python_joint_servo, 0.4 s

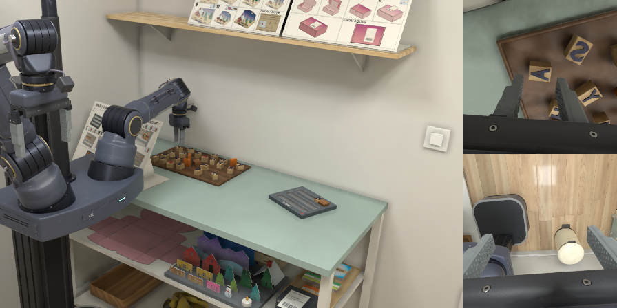R joints 12 6 3 65 -21 105 -15, 387 -401 501, 0 0 -100, 0 -100 0, 110. L joints 93 63 -51 39 54 74 -55, -115 787 61, 0 -1 -100, 93 -37 0, 38. Torso joints 580. Base. Camera 1235 -1095 892, -46 81 -36, 86 51 5
right.servo_j([0.203, 0.107, 0.045, 1.130, -0.362, 1.831, -0.266])
right.gripper.move(0.110)
left.servo_j([1.614, 1.093, -0.888, 0.675, 0.947, 1.288, -0.953])
left.gripper.move(0.038)
torso.move(0.580)
base.move(0.000, 0.000, 0.000)

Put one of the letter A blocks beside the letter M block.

left.servo_j([1.626, 1.144, -0.866, 0.655, 0.956, 1.245, -0.948])
